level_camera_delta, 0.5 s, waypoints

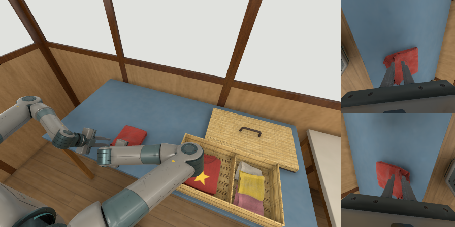R -239 790 458, 7 82 57, -36 56 -75, 24. L -377 791 515, 38 80 47, 26 -58 78, 23. Base. Camera 1658, 1 72 69, 100 -1 0

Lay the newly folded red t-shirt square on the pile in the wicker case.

R500482500492499503500 L500481500490501504500 B500500500
